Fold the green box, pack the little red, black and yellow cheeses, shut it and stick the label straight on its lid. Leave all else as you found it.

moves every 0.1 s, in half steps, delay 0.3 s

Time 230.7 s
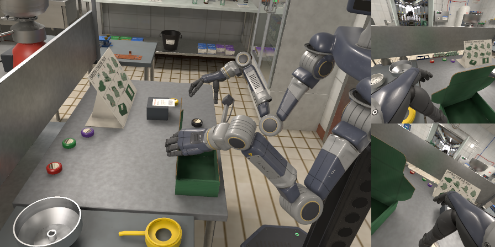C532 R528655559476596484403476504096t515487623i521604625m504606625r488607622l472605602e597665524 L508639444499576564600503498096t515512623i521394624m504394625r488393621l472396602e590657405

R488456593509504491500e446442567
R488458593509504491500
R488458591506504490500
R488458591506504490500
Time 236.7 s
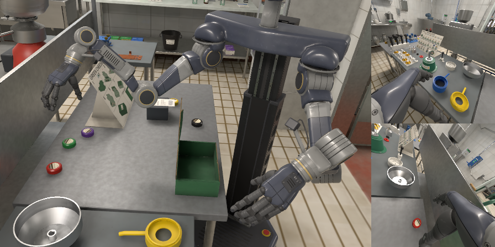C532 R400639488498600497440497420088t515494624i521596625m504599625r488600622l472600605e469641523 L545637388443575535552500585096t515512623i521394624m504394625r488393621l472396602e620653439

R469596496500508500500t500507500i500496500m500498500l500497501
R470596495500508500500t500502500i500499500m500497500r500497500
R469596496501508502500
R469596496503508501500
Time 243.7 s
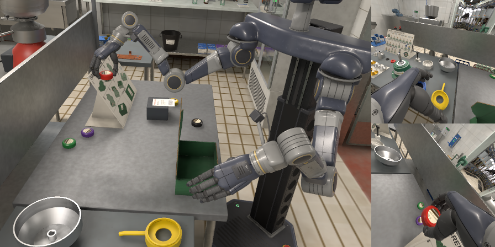C532 R428631551497600498416496446052t517513624i521580625m504581625r488575622l473577609e496637557 L522637405460575553581500559096t515512623i521394624m504394625r488393621l472396602e611653425

B483541423
B483539426
B484537431
B485534437
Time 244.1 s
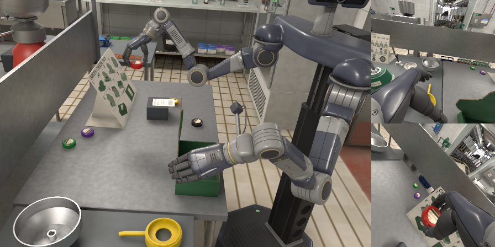C532 R455631584496600499405496468052t516513625i521580625m504581625r488575622l473577609e523637573 L511636420475575561592500538096t515512623i521394624m504394625r488393621l472396602e602653418

B486530443
B488526450
B490522458
B492518466
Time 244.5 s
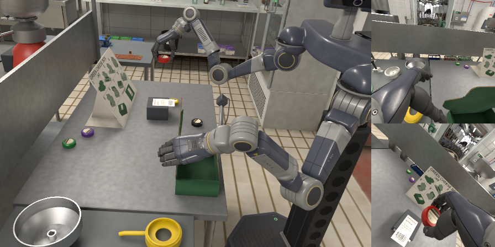C532 R487630608496600500401496491052t516513625i521580625m504581625r488575622l473577609e555637583 L504637435489575566599500516096t515512623i521394624m504394625r488393621l472396602e591653412

B494513475
B496507485
hold
hold
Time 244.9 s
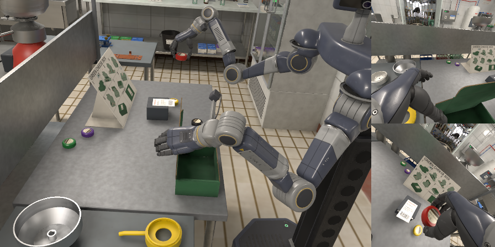C532 R504630617496600500400496502052t516513625i521580625m504581625r488575622l473577609e568637584 L502637443496575566600500505096t515512623i521394624m504394625r488393621l472396602e586653411

hold
hold
hold
R507500492
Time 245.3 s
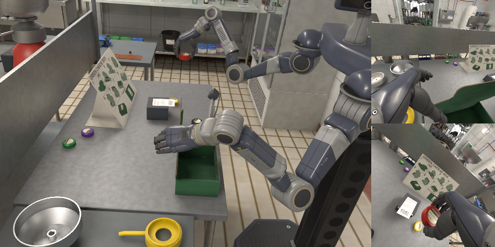C532 R505631618496600500400496502052t516513625i521580625m504581625r488575622l473577609e570637585 L502637444497575566600500504096t515512623i521394624m504394625r488393621l472396602e586653411

R523522466
R538546436
R545556424
R548556422499500498500
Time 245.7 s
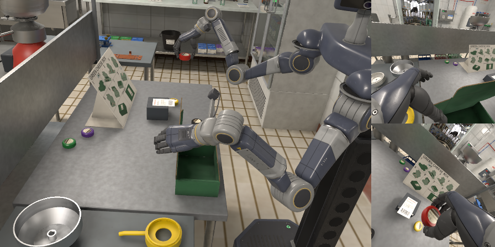C532 R508633615496600500400496503052t516513625i521580625m504581625r488575622l473577609e571640583 L502637444497575566600500504096t515512623i521394624m504394625r488393621l472396602e586653411

R548556422
R548556422
R547556425499500498500
R547556425
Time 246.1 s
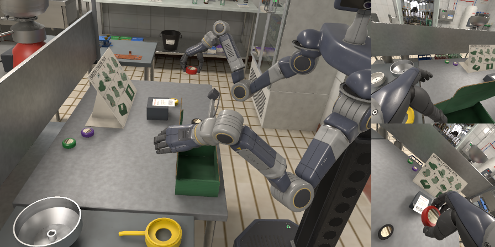C532 R517646598496600500400496503052t516513625i521580625m504581625r488575622l473577609e579657572 L502637444497575566600500504096t515512623i521394624m504394625r488393621l472396602e586653411

R546554423499498498500
R543552420
R537550417499500498500
R529544411
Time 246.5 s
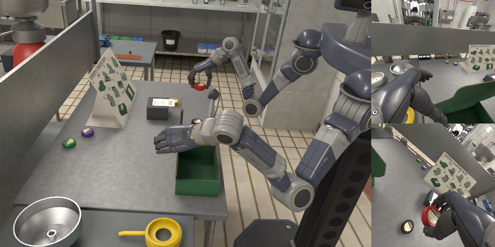C532 R528658581497600500400497502052t516513625i521580625m504581625r488575622l473577609e593670560 L502637444497575566600500504096t515512623i521394624m504394625r488393621l472396602e586653411

R518536406499500498500
R506528401
R498520398
R494514398
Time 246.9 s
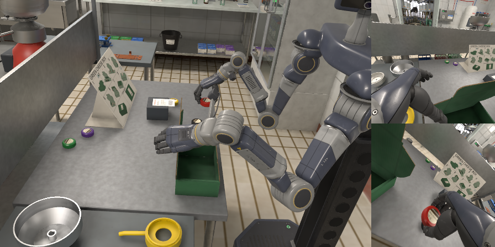C532 R534668562498600500400498503052t516513625i521580625m504581625r488575622l473577609e609676552 L502637444497575566600500504096t515512623i521394624m504394625r488393621l472396602e586653411

R493514396
R491514397499498498500
R491514397
R492514399
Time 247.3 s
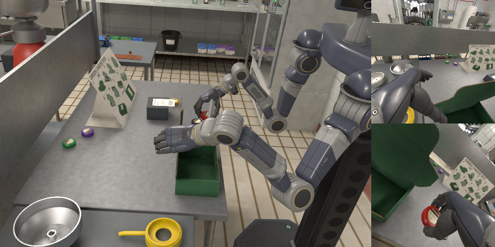C532 R533672541498600500400498503052t516513625i521580625m504581625r488575622l473577609e612677550 L502637444497575566600500504096t515512623i521394624m504394625r488393621l472396602e586653411

R492514399
R491512397
R493512396
R494514398
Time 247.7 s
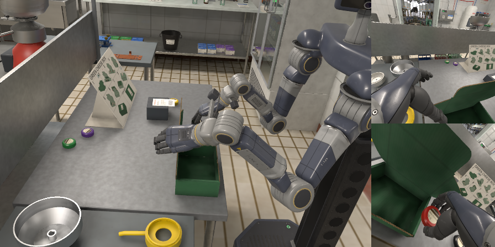C532 R531676518499600500400499502052t516513625i521580625m504581625r488575622l473577609e609676547 L502637444497575566600500504096t515512623i521394624m504394625r488393621l472396602e586653411

R492514399
R492512399499500498500
R492512399
R493512405
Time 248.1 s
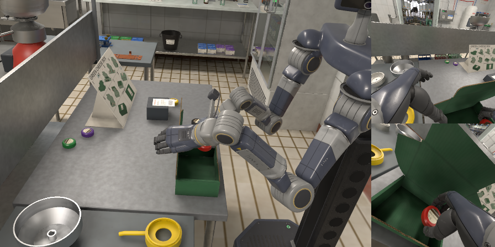C532 R529679495499600500400499502052t516513625i521580625m504581625r488575622l473577609e602674541 L502637444497575566600500504096t515512623i521394624m504394625r488393621l472396602e586653411

R496506444
R501500484
hold
hold
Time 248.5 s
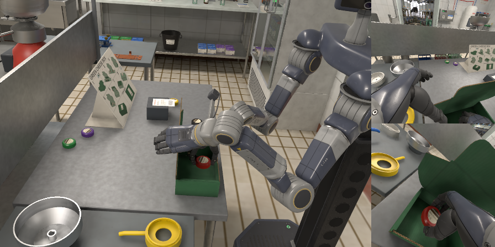C532 R527682473500600500400500502052t516513625i521580625m504581625r488575622l473577609e594668530 L502637444497575566600500504096t515512623i521394624m504394625r488393621l472396602e586653411

hold
hold
R502500504
R501500506
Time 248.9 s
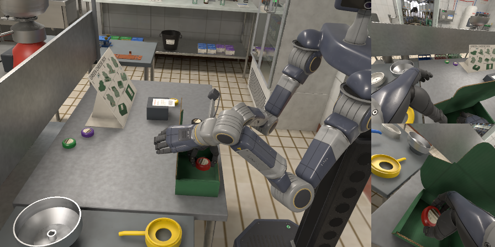C532 R527682473500600500400500502052t516513625i521580625m504581625r488575622l473577609e594668529 L502637444497575566600500504096t515512623i521394624m504394625r488393621l472396602e586653411

hold
hold
hold
R495528503
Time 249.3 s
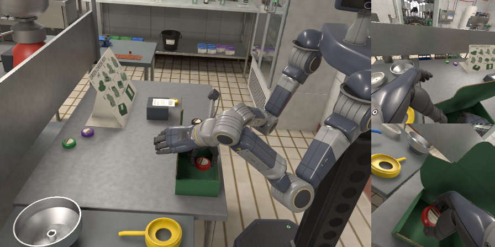C532 R527682473500600500400500502052t516513625i521580625m504581625r488575622l473577609e594668530 L502637444497575566600500504096t515512623i521394624m504394625r488393621l472396602e586653411

R488558504
R490574503
R495574503
R499560503
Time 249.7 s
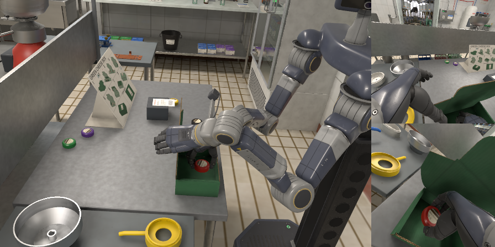C532 R526687473500600500400500502052t516513625i521580625m504581625r488575622l473577609e594668530 L502637444497575566600500504096t515512623i521394624m504394625r488393621l472396602e586653411

R501538502
R503528501
R503524501
R503514501
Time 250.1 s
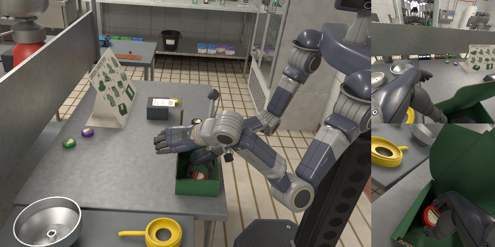C532 R524701474500600500400500502052t516513625i521580625m504581625r488575622l473577609e598671533 L502637444497575566600500504096t515512623i521394624m504394625r488393621l472396602e586653411

hold
hold
Rt500506499i499496500m501498500
Rt500502500i500499500m500499500
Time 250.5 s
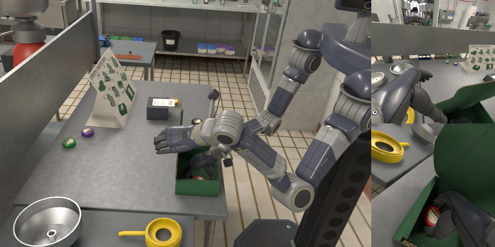C532 R524705473500600500400500502052t515514625i521581625m504581625r488575622l473577609e599671534 L502637444497575566600500504096t515512623i521394624m504394625r488393621l472396602e586653411

Rt500499500i500501500m500501500r500501500l500501500
Rt500498500i500502500m500502500r500503500l500503500
Rt500497500i500503500m500503500r500504500l500504500
Rt500496500i500504500m500504500r500505500l500505500
Rt500491500i500508500m500508500r500514500l500510499
Rl500509499
hold
